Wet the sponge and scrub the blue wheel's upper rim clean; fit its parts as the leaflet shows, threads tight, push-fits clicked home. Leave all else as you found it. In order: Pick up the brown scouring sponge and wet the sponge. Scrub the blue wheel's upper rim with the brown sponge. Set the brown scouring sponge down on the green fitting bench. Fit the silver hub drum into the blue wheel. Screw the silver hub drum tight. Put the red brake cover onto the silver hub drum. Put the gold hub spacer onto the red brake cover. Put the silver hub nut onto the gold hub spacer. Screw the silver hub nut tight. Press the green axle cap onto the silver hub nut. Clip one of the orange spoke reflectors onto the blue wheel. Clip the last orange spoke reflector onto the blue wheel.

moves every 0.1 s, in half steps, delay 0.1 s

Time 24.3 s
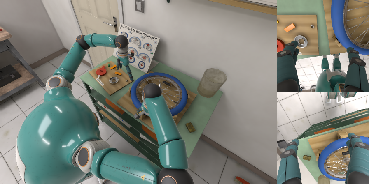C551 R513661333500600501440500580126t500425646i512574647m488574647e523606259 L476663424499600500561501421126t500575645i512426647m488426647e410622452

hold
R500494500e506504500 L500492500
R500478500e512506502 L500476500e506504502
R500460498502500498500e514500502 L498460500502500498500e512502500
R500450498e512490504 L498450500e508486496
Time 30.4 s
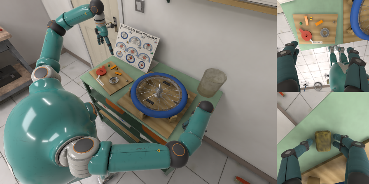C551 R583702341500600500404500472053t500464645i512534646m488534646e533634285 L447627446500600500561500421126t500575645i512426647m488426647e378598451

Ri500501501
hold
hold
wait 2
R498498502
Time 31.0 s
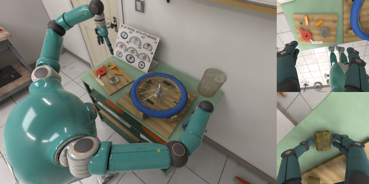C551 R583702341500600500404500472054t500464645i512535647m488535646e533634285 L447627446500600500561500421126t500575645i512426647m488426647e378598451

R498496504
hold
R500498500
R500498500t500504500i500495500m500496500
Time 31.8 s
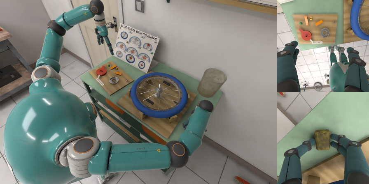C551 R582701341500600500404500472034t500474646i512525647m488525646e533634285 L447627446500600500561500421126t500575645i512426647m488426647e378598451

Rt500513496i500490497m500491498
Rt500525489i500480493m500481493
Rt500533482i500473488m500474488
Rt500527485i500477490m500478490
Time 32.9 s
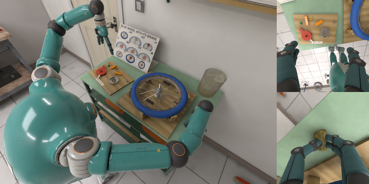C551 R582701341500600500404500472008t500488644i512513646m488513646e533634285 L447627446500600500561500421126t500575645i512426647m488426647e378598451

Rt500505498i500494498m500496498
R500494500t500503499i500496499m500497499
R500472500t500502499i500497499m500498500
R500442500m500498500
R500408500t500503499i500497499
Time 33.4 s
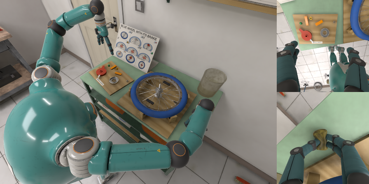C551 R582694341500600500404501472013t500484645i512514647m488515647e534631284 L447627446500600500561500421126t500575645i512426647m488426647e378598451

R500386500i500497499m500498499
R500376500
R500386498t500504499
R500412498m500496499
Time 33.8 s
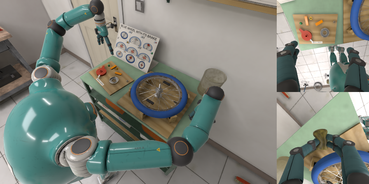C551 R582669341500600501404501472015t500483646i512515647m488516647e533619284 L447627446500600500561500421126t500575645i512426647m488426647e378598451

R500442500t500505498
R500474502
hold
hold
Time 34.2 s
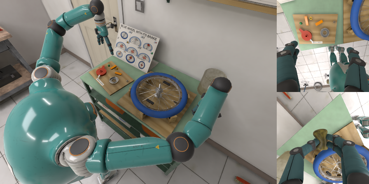C551 R582661341500600500404500472015t500483646i512515647m488516647e533616286 L447627446500600500561500421126t500575645i512426647m488426647e378598451

R500500500i500496499
hold
B499498502
B499496506
B498493510
B497491514
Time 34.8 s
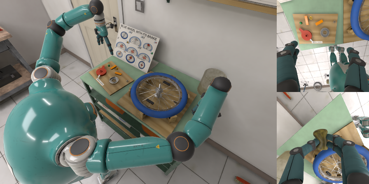C551 R582661342500600500404500471015t500483646i512515647m488516647e533616286 L446627446500600500562500421126t500575645i512426647m488426647e377598450

B496488518
B496486521
B495483525
B494481528
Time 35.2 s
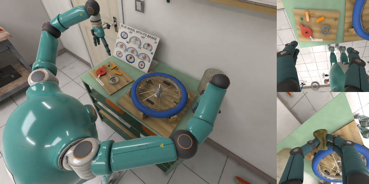C551 R583661347500600500406500465015t500483646i512515647m488516647e538616289 L440627443500600500567500425126t500575645i512426647m488426647e370598441

B493479532
B493477535
B493474537
B492472540
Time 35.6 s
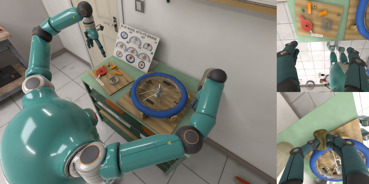C551 R582661355500600500410500456015t500483646i512515647m488516647e545616293 L431627436500600500574500433126t500575645i512426647m488426647e361598427

B491471543
B491469546
B491467548
B491466550
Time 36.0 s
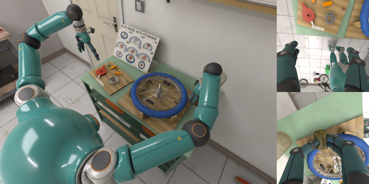C551 R581661367500600500417500444015t500483646i512515647m488516647e552616300 L420627426500600500582500443126t500575645i512426647m488426647e352598407

B490465552
B490464554
B490463555
B489462556
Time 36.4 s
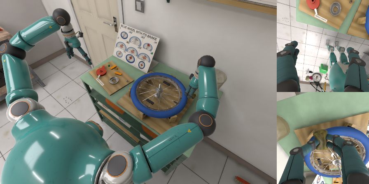C551 R578661380500600500427500431015t500483646i512515647m488516647e560616310 L409627412500600501590500457126t500575645i512426647m488426647e345598382

B489461557
B489460558
B489460558
B489460559
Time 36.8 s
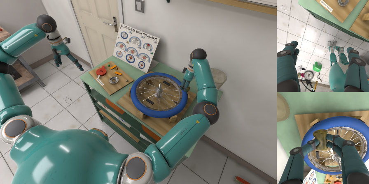C551 R572661393500600500441500420015t500483646i512515647m488516647e566616321 L400627395500600501597500474126t500575645i512426647m488426647e342598354

B489460559
B490460558
B490461558
B489461557
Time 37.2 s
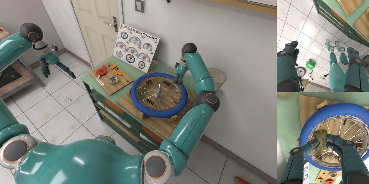C551 R563661406500600500456500410015t500483646i512515647m488516647e571616334 L394627377500600501600500492126t500575645i512426647m488426647e344598326

B489462556
B490463554
B490464554
B490465552
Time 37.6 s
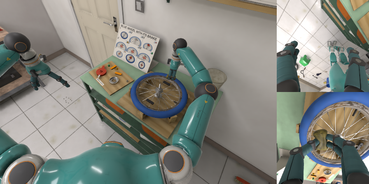C551 R553661416500600500472500404015t500483646i512515647m488516647e573616347 L391627358500600501600500509126t500575645i512426647m488426647e351598300

B490466550
B491468547
B491469545
B492471543
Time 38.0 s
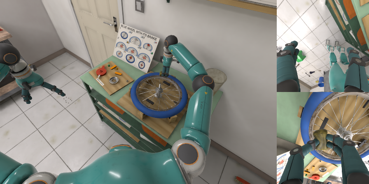C551 R542661423500600500487500401015t500483646i512515647m488516647e573616357 L391627342500600501597500524126t500575645i512426647m488426647e360598278

B492473540
B493475537
B493477534
B494480530
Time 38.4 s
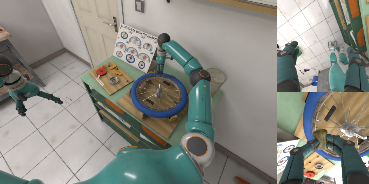C551 R533661428500600500499500400015t500483646i512515647m488516647e571616366 L393627329500600500593500536126t500575645i512426647m488426647e370598262

B494482527
B495484524
B496486521
B497488517
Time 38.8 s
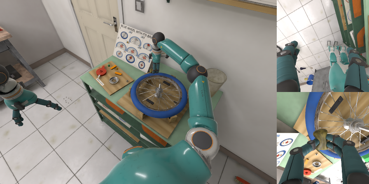C551 R527661431500600500508500400015t500483646i512515647m488516647e570616372 L395627320500600500590500543126t500575645i512426647m488426647e377598253

B497491513
B498494509
B499496506
hold
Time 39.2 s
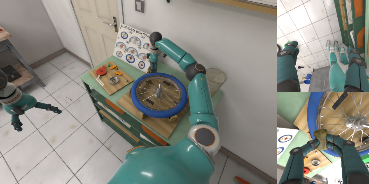C551 R524661432500600500511500401015t500483646i512515647m488516647e569616374 L396627316500600500588500547126t500575645i512426647m488426647e380598249

hold
hold
hold
hold
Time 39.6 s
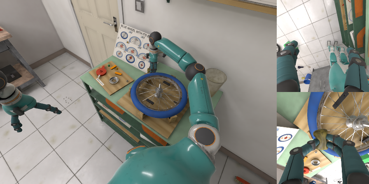C551 R523661432500600500511500401015t500483646i512515647m488516647e569616374 L396627316500600500588500547126t500575645i512426647m488426647e380598249

R500496500
R500480500
R506460500
R530442497
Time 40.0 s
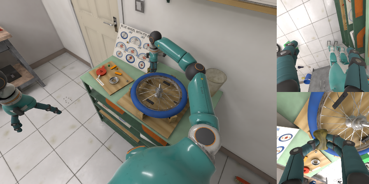C551 R523658432500600500512500401015t500483646i512515647m488516647e569614374 L396627316500600500588500547126t500575645i512426647m488426647e380598249

R560434494500502500500
R590458489
R610490487500504500500
R618506488
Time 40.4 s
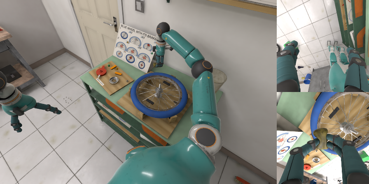C551 R539647430499600501510501401015t500483646i512515647m488516647e583610370 L396627316500600500588500547126t500575645i512426647m488426647e380598249

R616506488500504500500
R616506488500506500500
R616506486498506500500
R618506486
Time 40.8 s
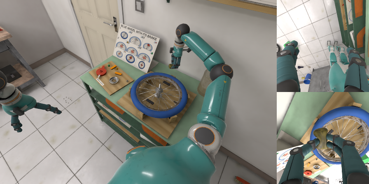C551 R562649428499600501507501400015t500483646i512515647m488516647e597610364 L396627316500600500588500547126t500575645i512426647m488426647e380598249

R616506488500504500500
R616504488500506500500
R618504488500506498500
R616506488500504498500
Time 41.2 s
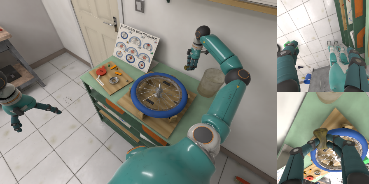C551 R591650425499600500503500400015t500483646i512515647m488516647e612608353 L396627316500600500588500547126t500575645i512426647m488426647e380598249

R616506488500504500500
R614506487500504500500
R604506489500504500500
R582506493
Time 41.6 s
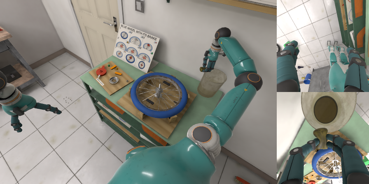C551 R617651422499600500499500400015t500483646i512515647m488516647e617607348 L396627316500600500588500547126t500575645i512426647m488426647e380598249

R554504496500502498500
R526502497
R508500498
hold
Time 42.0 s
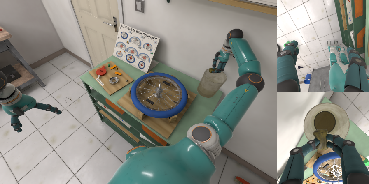C551 R627652421499600500498500400015t500483646i512515647m488516647e618608348 L396627316500600500588500547126t500575645i512426647m488426647e380598249

hold
hold
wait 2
R498516492
R496536484
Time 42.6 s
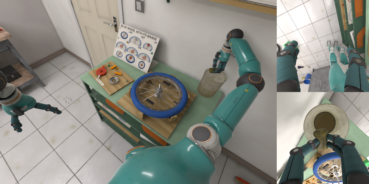C551 R627653420500600501498501400015t500483646i512515647m488516647e619607346 L396627316500600500588500547126t500575645i512426647m488426647e380598249

R498552486
R500560492
R500564496
R500566498
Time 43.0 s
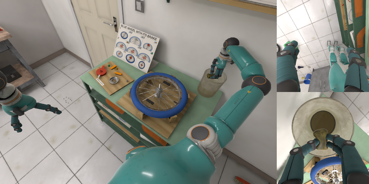C551 R627666418500600500498500400015t500483646i512515647m488516647e621608343 L396627316500600500588500547126t500575645i512426647m488426647e380598249

R498566500
R500566500
R500564500
R500564500
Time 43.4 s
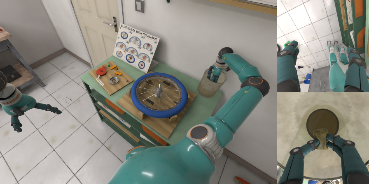C551 R627681418500600500498500400015t500483646i512515647m488516647e622610344 L396627316500600500588500547126t500575645i512426647m488426647e380598249

R500566500
R500564500
R500556500
R500544500e494512514
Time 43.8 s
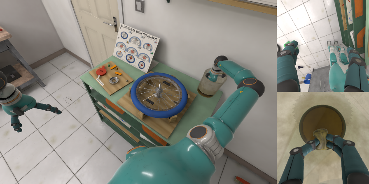C551 R627695418500600500498500400015t500483646i512515647m488516647e621615346 L396627316500600500588500547126t500575645i512426647m488426647e380598249

R500524500
hold
hold
hold
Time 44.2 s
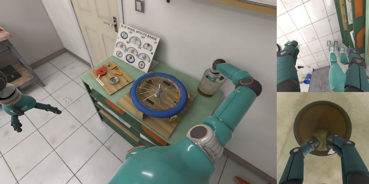C551 R627698418500600501498501400015t500483646i512515647m488516647e620615347 L396627316500600500588500547126t500575645i512426647m488426647e380598249

hold
hold
hold
R500488500
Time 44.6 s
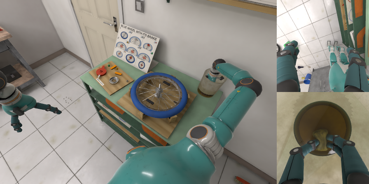C551 R627698418500600501498501400015t500483646i512515647m488516647e620615347 L396627316500600500588500547126t500575645i512426647m488426647e380598249

R500472500
R500452500
R500436500
R500418500
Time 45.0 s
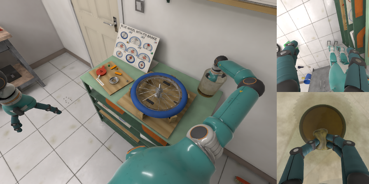C551 R627688418500600501498501400015t500483646i512515647m488516647e621612345 L396627316500600500588500547126t500575645i512426647m488426647e380598249

R500402502
R502386502
R500380500
R496376500
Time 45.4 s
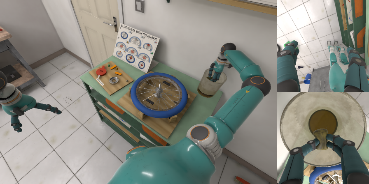C551 R627663418500600501498501400015t500483646i512515647m488516647e621607343 L396627316500600500588500547126t500575645i512426647m488426647e380598249

R484382496498504500500
R448418484498520500500
R413460475500540500500
R393504469500556500500
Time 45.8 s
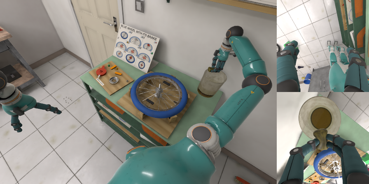C551 R616645415500600501483501402015t500483646i512515647m488516647e621604342 L396627316500600500588500547126t500575645i512426647m488426647e380598249

R389538467498568500500
R389556467498574500500
R391560469500576502500
R399558469500576502500
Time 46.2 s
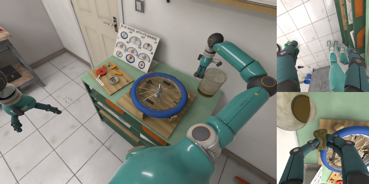C551 R592655408501600501435501424015t500483646i512515647m488516647e622603340 L396627316500600500588500547126t500575645i512426647m488426647e380598249

R411554473498576502500
R427546478498574502500
R441536482500570502500
R456526487500556502500
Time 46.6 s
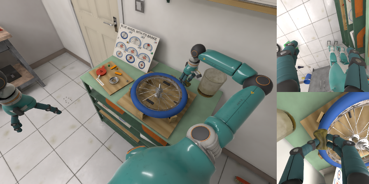C551 R575665403500600500405500470015t500483646i512515647m488516647e621606343 L396627316500600500588500547126t500575645i512426647m488426647e380598249

R470518491500536500500
R486508496500518500500
hold
hold
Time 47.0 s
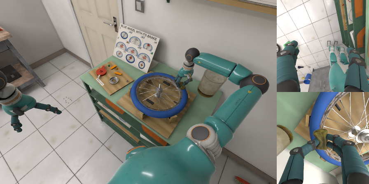C551 R571667402500600500401500487015t500483646i512515647m488516647e620607345 L396627316500600500588500547126t500575645i512426647m488426647e380598249

hold
hold
hold
hold
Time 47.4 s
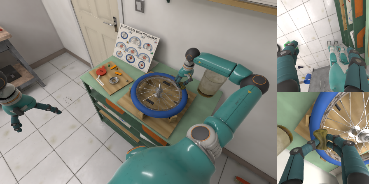C551 R571667402500600500401500487015t500483646i512515647m488516647e620607345 L396627316500600500588500547126t500575645i512426647m488426647e380598249

R500512506
R502524510
R502530510
R502530510
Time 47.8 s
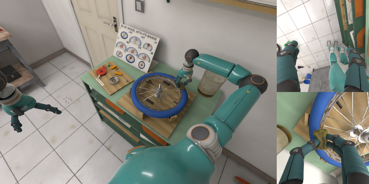C551 R571672403500600500401500487015t500483646i512515647m488516647e619608346 L396627316500600500588500547126t500575645i512426647m488426647e380598249

R502530506
R500528502
R500516500
hold
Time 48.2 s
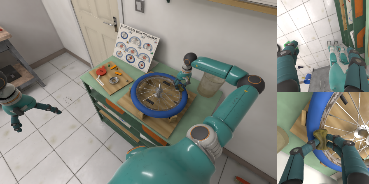C551 R571677404500600500401500487015t500483646i512515647m488516647e619610347 L396627316500600500588500547126t500575645i512426647m488426647e380598249

hold
R495504524500482500500
R489506548500462500500
R482504555500456500500
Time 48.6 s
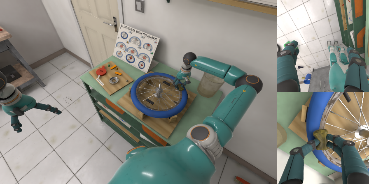C551 R570677409500600500404500473015t500484645i512515647m488516647e616612350 L396627316500600500588500547126t500575645i512426647m488426647e380598249

R480502553500456500500t500505499
R476502551500456500500
R472502549502456500500i500495498
R469502547502456500500
